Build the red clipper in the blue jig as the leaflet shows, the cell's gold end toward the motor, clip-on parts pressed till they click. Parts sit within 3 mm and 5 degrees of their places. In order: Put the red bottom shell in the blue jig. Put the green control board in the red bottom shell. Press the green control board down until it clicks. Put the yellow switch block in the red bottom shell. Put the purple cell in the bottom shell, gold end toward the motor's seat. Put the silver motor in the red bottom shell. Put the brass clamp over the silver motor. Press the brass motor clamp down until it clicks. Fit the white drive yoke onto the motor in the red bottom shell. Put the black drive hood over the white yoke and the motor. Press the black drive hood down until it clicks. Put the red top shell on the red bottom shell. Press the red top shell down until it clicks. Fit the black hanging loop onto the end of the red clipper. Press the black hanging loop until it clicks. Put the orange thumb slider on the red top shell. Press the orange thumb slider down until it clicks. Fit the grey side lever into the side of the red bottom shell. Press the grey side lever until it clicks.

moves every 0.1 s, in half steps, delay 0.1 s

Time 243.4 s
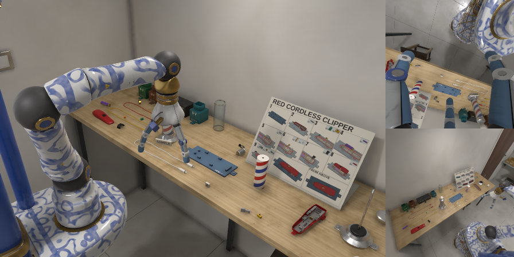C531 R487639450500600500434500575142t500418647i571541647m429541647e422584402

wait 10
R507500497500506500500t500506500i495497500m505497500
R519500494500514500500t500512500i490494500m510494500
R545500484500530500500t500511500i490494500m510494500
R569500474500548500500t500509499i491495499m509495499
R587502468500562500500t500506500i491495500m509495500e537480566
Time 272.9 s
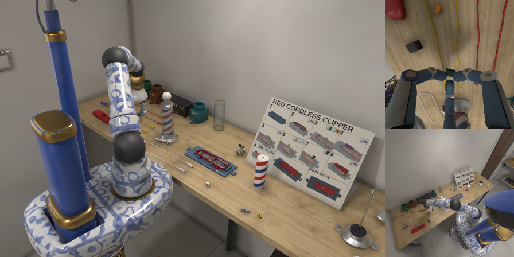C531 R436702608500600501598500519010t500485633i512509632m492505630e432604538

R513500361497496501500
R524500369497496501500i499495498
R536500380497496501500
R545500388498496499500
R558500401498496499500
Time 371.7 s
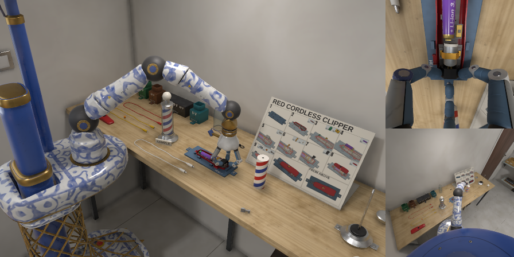C531 R540710524500600500594500534031t500475633i522514633m483510630e468612537

hold
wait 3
R500504500
R500508500
R498508499
hold
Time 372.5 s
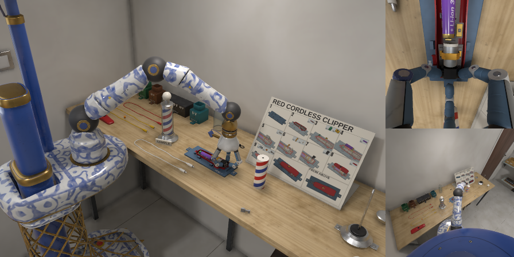C531 R540711524500600500594500534031t500475633i522514633m483510630e468612537

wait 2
Rt500502499i498495498
Rt500501500i499498500
Rt500499500i501500500
Rt500498500i501501500m499501500
Rt500497500i502501500m498501500
Rt500497500i503502500m497502500
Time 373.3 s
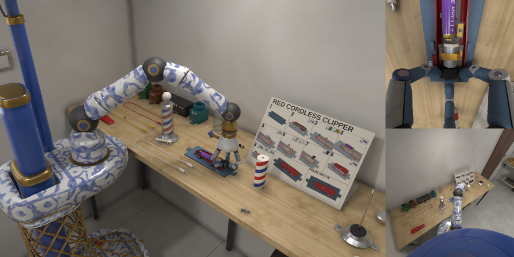C531 R540711524500600500594500534033t500473633i523514632m482510630e468612537

Rm497502500
Ri501500500m495503501
hold
Rm497502502
R500496500i500499500m498501501
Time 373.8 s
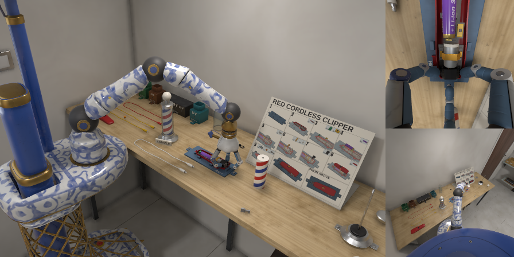C531 R540711524500600500594500534041t500471633i525515633m477513631e468612537

R500486500
R502478501
R505480506
R509488511
R514496519
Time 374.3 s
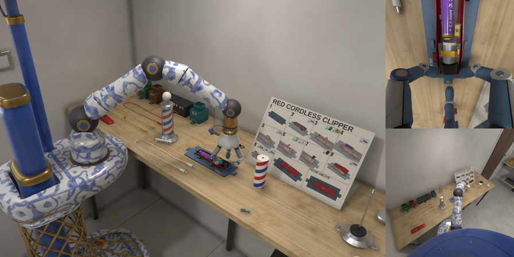C531 R541707525500600500594500534042t500471633i525515632m476514632e468611537

R519500522
R515502517
R508506510
R502508504
R500512500
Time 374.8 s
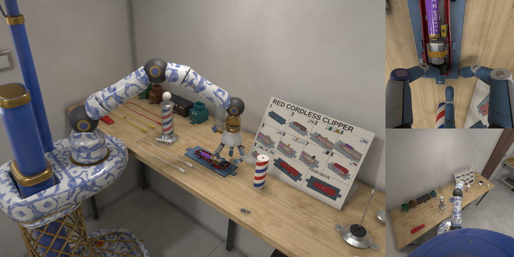C531 R544708529500600500594500534042t500471633i525515632m476514632e469614538

R498512499
R498514499
R498516499
R500520500t500499503
R500522500t500498504
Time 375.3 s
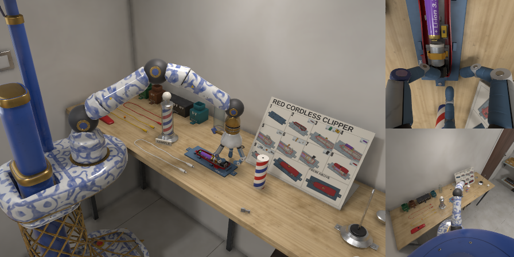C531 R543710529500600499594500534040t500473629i525515632m476514632e470615538

R500524500t500497505
R502524501t500496506
hold
Rt500495508
R503522499t500494508
R503520499t500489510i503502501m496502501
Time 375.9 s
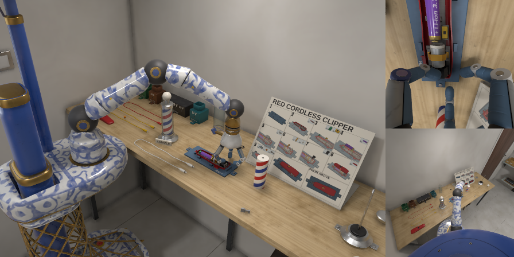C531 R543710529499600499594501534040t500474628i525515632m476514632e470616538

R503512499t500482515i508505508m491505508
R502496501t500474518i511507512m489507512
R498464503m491505511
R493434510t500478510i504502505
R488412538501498498500t500492502m499501502
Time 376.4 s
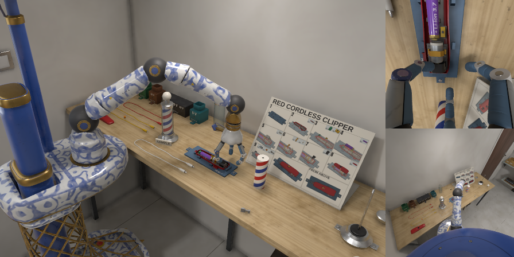C531 R543704529499600499594501534072t500453646i537522644m463521644e469614538

R479408570t500505499
R465438604500496500500t500509499e456462550
R455470626500494500500t500506499
R451490636500492500500
R447498631500492500500
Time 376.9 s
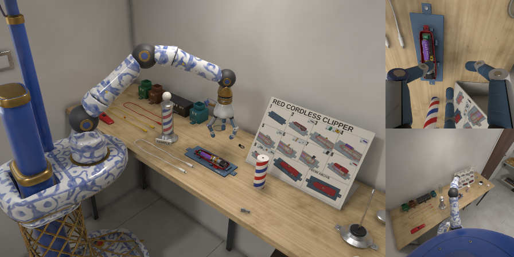C531 R535688554500600500593500538070t500457645i537521645m463522645e458603548

R443500629502494501500
R440500626502494501500
R437500620501494503500
R434500615500494500500
R431500608500494500500
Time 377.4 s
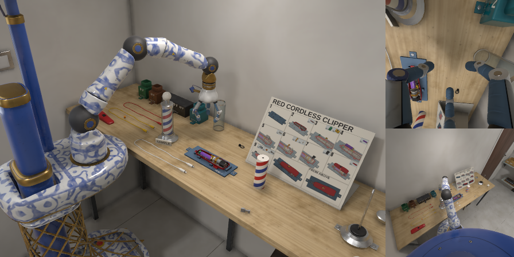C531 R518688588500600500590500543070t500457645i537521645m463522645e447600560

R426500604502492501500
R423500598502492501500
R421500591500494500500e455498534
R415498585500494500500e453498533
R410500582502494501500
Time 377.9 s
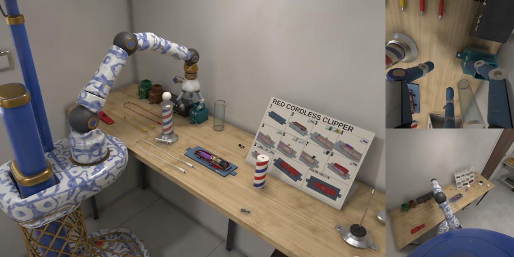C531 R498688614500600499587500549070t500457645i537521645m463522645e436599570

R406500574502492501500
R403500567500492500500
R398498561500494500500
R395500554502494501500
R388500547501494503500
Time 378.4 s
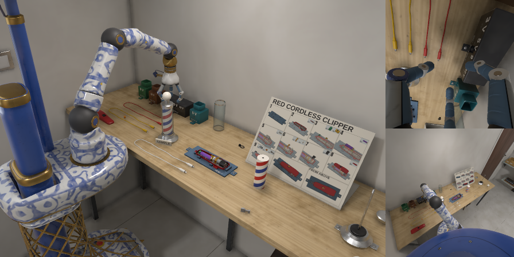C531 R471688633500600500584500554070t500457645i537521645m463522645e423597575

R384500539499494502500
R378498533500494500500
R372500524500492500500
R369500514500492500500
R363500508499494502500
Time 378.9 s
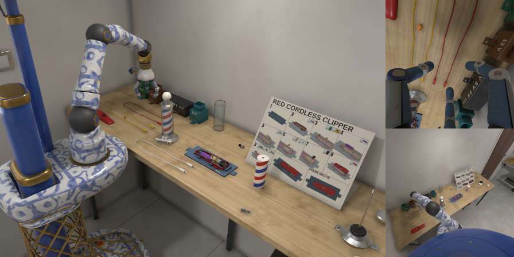C531 R438688641500600500580500559070t500457645i537521645m463522645e408593574

R357502499499494502500
R350510492499494502500e439484480
R347532483502494501500e438492484
R352554476502494501500
R379570475499494502500
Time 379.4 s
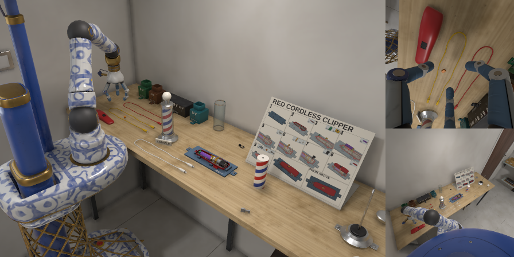C531 R399693639500600500577499564070t500457645i537521645m463522645e392589570

R411572481499496502500
R452554489
R483530496
hold
R500502500
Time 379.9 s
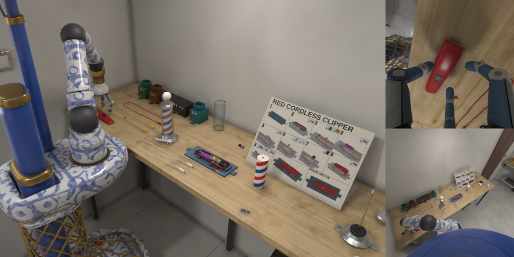C531 R382707636500600500576500565070t500457645i537521645m463522645e384592573

hold
hold
R502500489
R505504479
R505516482
R502530489
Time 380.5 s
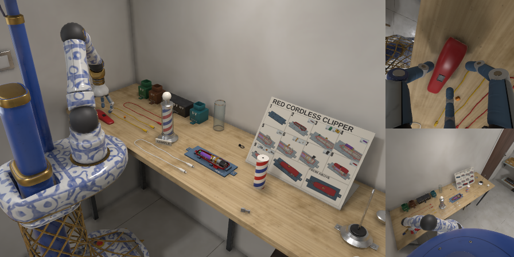C531 R383707633500600500576500565070t500457645i537521645m463522645e385592572

R501532496
R501522498500498500500
R500510500
R500504500
hold
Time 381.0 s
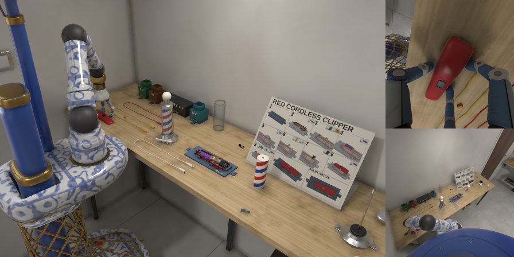C531 R383713632500600500575500566070t500457645i537521645m463522645e384594574

hold
R503504499t500503497i498499497m502498497
R502508501t500505494i496497494m504497494
R500506500t500505494i496498494m504498494
Rt500502499i499499500m501499500
Rt500504501i496497501m504497501
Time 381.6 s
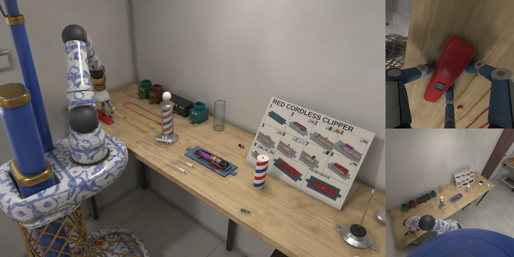C531 R383715632500600500575500566063t500460640i534520640m466520640e384594575

Rt500507501i492494500m507495500
Rt500509499i490493498m509494498
R500498500
R500490500t500509497i492493497
R503474499500502500500t500510496i493492497m504496498
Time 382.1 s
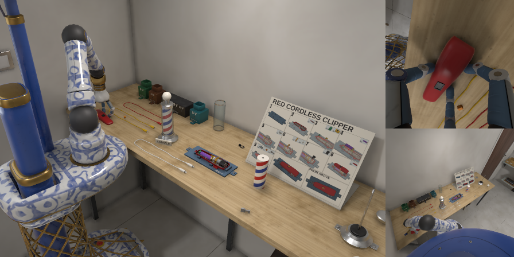C531 R383714632500600500575500566058t500461642i531520642m471518641e384594575

R512440501500510500500i494492497
R525410505500524500500
R561396510500552500500
R599396515498576499500t500509498i495491497m502495499
R626418514498592499500
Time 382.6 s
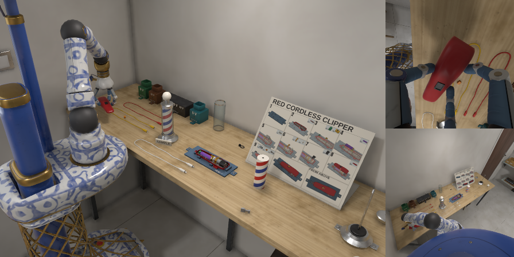C531 R393694634500600500590500543058t500461641i531520641m471518641e387588567

R640446511498598499500
R641474507500600500500
R637492502500598500500e522518532
R634500492498600499500
R628502486499600497500t500510497i496491497m501496499
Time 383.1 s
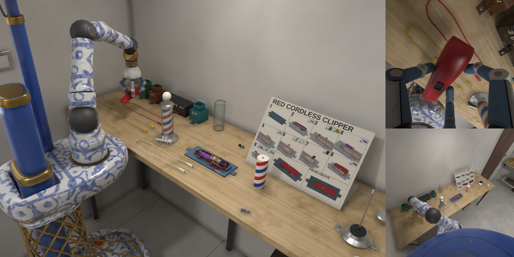C531 R429684636499600500589501455058t500460642i531519641m470517641e395588569

R623500480499598497500
R617500474499598497500
R612500468501598498500
R609500461501598498500
R605500453498598499500
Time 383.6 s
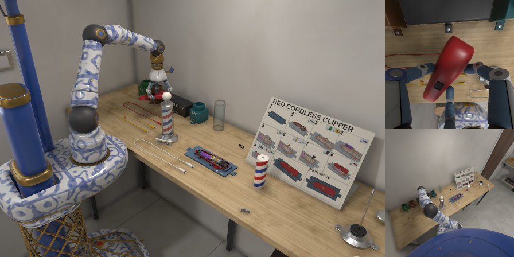C531 R461684629499600500517500401058t500460642i531519641m470517641e404594577

R598500449498598499500
R594500441499594497500
R590500436501584498500i496491498m500495500
R586500428500560500500
R580500422498534499500e546512497
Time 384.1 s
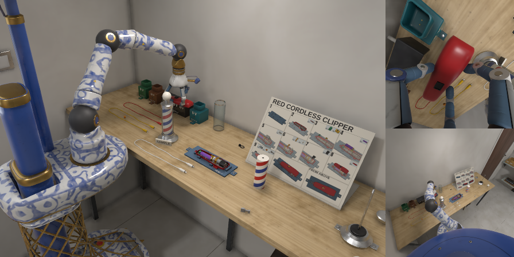C531 R487684614500600500437500422058t500460642i531519641m470517641e415600581

R575498415499514497500e546506490
R571498410
R568500401
R562500395
R557500389500500500500
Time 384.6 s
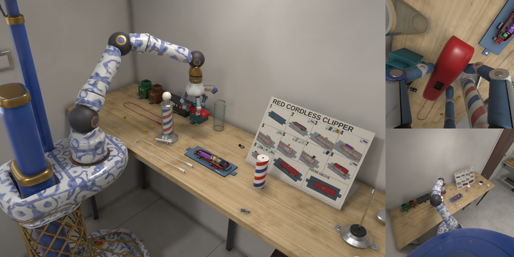C531 R507684590500600500430500429058t500460642i531519641m470517641e429601577

R554498382
R549498376
R545500371
R539504365
R534510366
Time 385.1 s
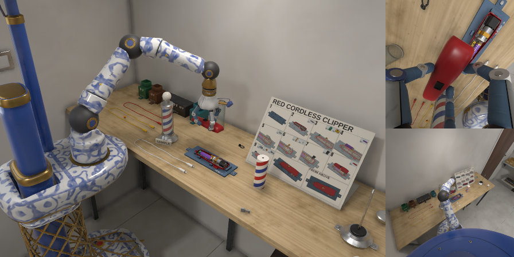C531 R521684557500600500430500429058t500460642i531519641m470517641e442600566

R525532386e545516466
R517556412e544524479
R508572450e536528490
R503574478
R499556494
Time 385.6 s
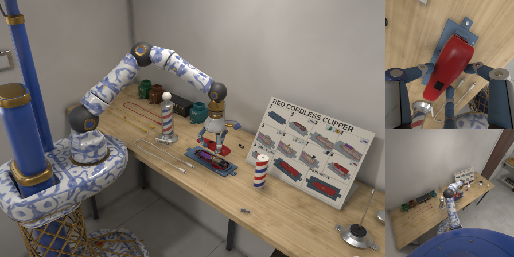C531 R526697533500600500430500429058t500460642i531519641m470517641e454605558

R500530500
R499510502
hold
hold
R500500500
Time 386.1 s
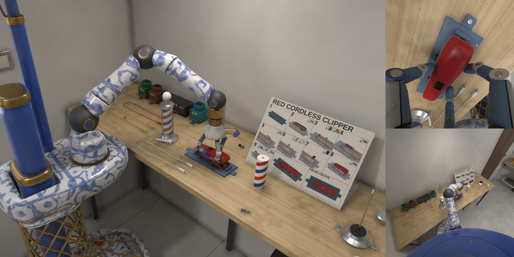C531 R526703533500600500430500429058t500460642i531519641m470517641e457608558

hold
R501502498500498500500
R501506496
R499508494500498500500
R498508496500496500500
R499506497
R501508498
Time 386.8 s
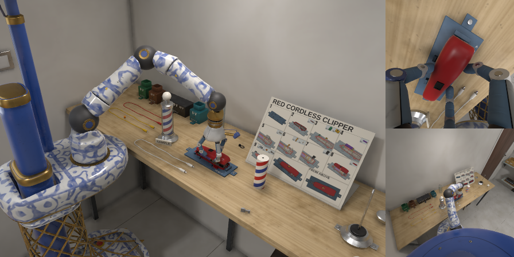C531 R526705532500600500431500427058t500460642i531519641m470517641e457609558

R500510500
R500508500
R500508500
R500508500
R500508500
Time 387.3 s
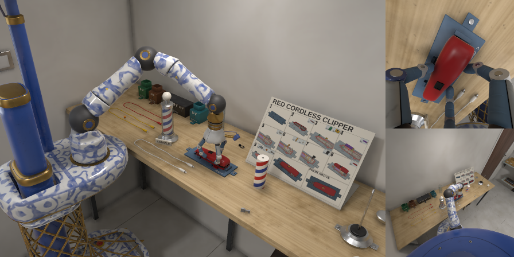C531 R526707532500600500432500427058t500460642i531519641m470517641e458610558

R500508500
hold
hold
R500500500
hold
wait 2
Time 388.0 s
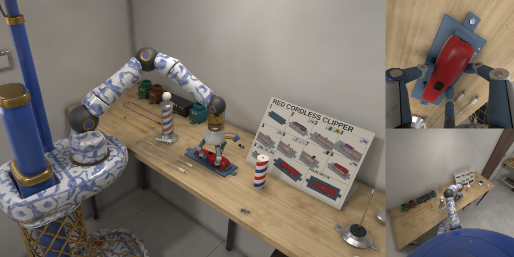C531 R526708532500600500432500427058t500460642i532519641m470517641e459610558

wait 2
R499500502t500505498i498496499m500497499
Rt500501500i499500500m501500500
Rt500499501i501500501m499501501
Rt500499503i502501503m498501503
Rt500498503i502501503m497501504
Rt500498503i502501503m498501504
Ri501500502
Ri501500501m499500500
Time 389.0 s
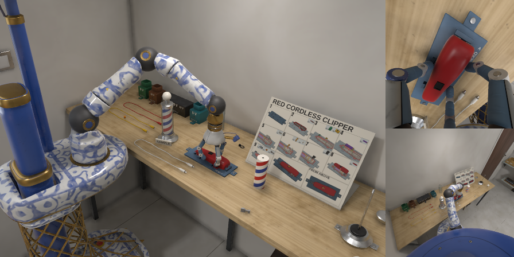C531 R526709532500600500432500427066t500456646i535521645m467519646e458610558

R500492500i502500501m498501500
R500480500t500501500m497502500
R498468496m497502500
R491464489m497501500
R481472482i501501500m498501500
R474486477502500501500
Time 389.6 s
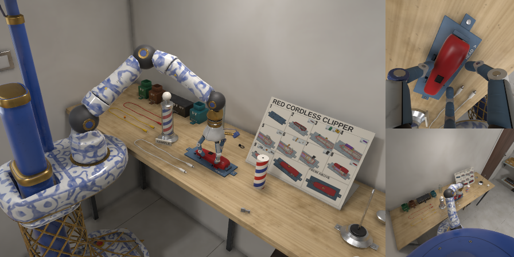C531 R525703531500600500432500427069t500456646i536521646m464521646e456607557

R478498480
R486504485
R495508494
R498510499
R500512500
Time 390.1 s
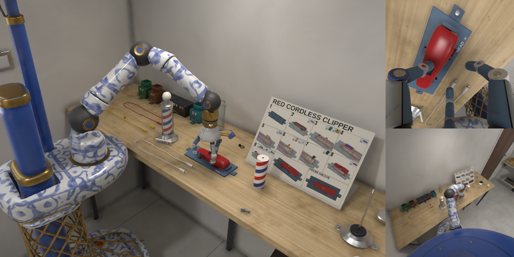C531 R521702527500600500432500427070t500456646i537522646m463521646e454604556

R500512500
R500514500
R499518502
R497522501
R498526499
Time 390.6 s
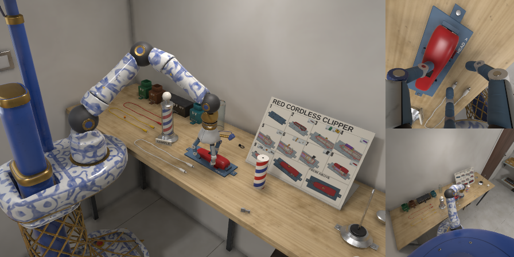C531 R521704527501600501432502427070t500457645i537522646m463521646e455604555

R498526499t500499502
hold
hold
R499514502t500505495i496497493m504497493
R499500502t500510491i491494487m509495487
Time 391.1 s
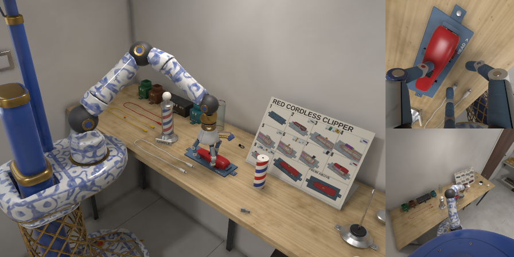C531 R521704527503600503432505427070t500457644i537522646m463521646e454603555

R500468507t500513489i490494488m510495488
R500434517495498504500t500510492i490495493m509495493
R500434546499492502500t500506497i491495498m509495498
R504452575499486502500t500503499i495497499m505497499
R505472603499480502500t500503500i496497500m504497500
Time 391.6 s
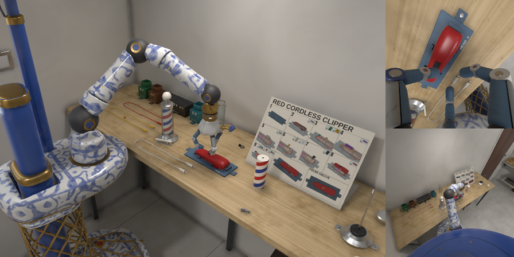C531 R521694532501600501433501425039t500472633i523514633m477514633e450601556

R505490617500478500500t500505500
R504500612500480500500t500500499i496498499m504497499
R504502593500484500500t500500498i494497497m506497497
R504500561502488501500t500500499i499500500m501500500
R503500531t500503499i498499499m501499499
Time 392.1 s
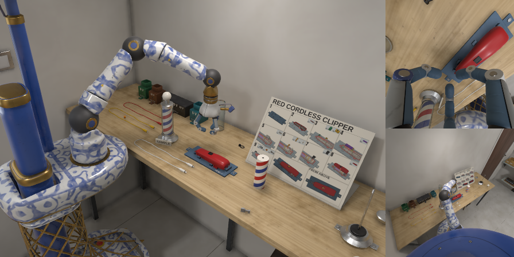C531 R522691559500600500448500415028t500475632i517510632m483510632e445602565

R500500510t500502501i503502501m497501501
Rt500502501i502501501m498501501
hold
hold
Rt500501500 B500499500
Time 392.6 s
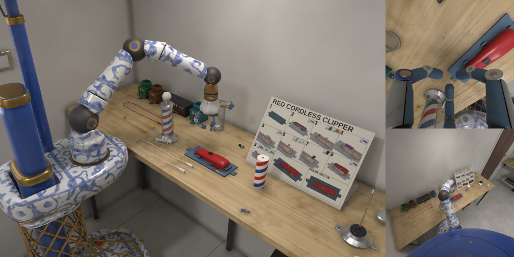C531 R522691564500600500450500414027t500477632i518511632m481510632e445603566

B501493500
B503482500
B505468500
B506457500
B507449500
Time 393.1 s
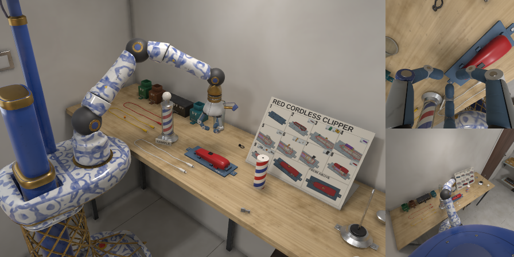C531 R528691559500600500450500414027t500478632i518511632m481510632e451603562

B508445500
B508443500
B508444500
B507449500
B506458500
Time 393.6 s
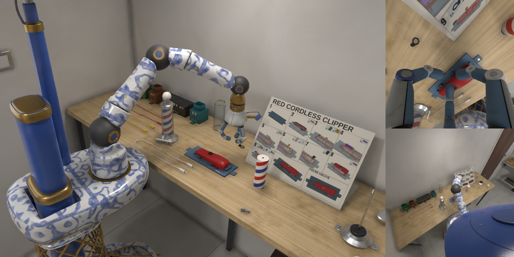C531 R550691539500600500450500414027t500478632i518511632m481510632e473603542

B504469500
B502482500
hold
hold
hold
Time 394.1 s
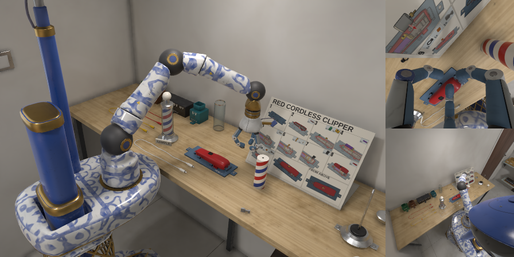C531 R561691529500600501450500414027t500478632i518511632m481510632e484603532

hold
hold
hold
hold
hold
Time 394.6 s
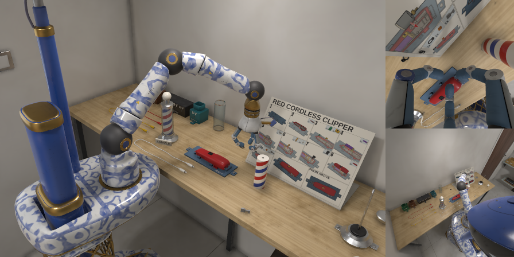C531 R561691530500600500450500414027t500478632i518511632m481510632e484603532

hold
hold
hold
hold
hold
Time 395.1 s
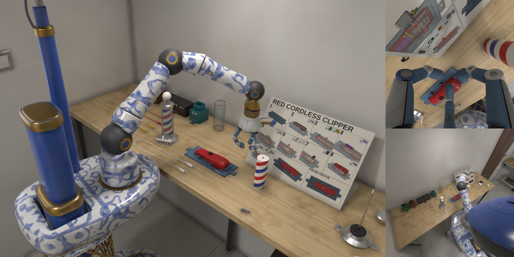C531 R561691530500600500450500414027t500478632i518511632m481510632e484603532

hold
hold
hold
hold
hold
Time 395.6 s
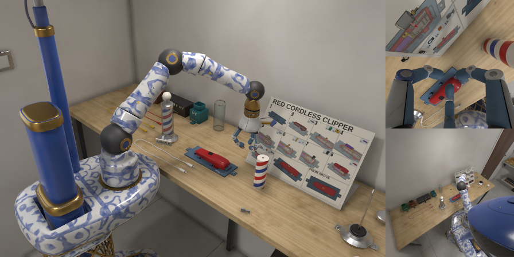C531 R561691530500600500450500414027t500478632i518511632m481510632e484603532

hold
R502500504
R502500511500498500500
R493500524500496500500
R478500536500494500500
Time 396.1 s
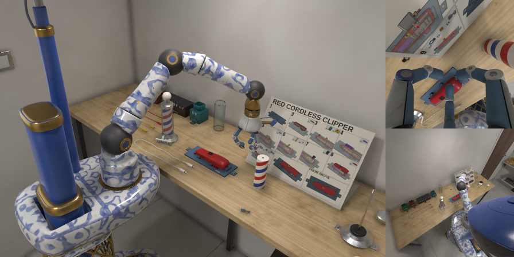C531 R561691531500600500450500413027t500478632i518511632m481510632e484604533

R446498548500492500500
R414498555500490500500
R393498557500490500500
R387498559500490500500
R397500558499490502500
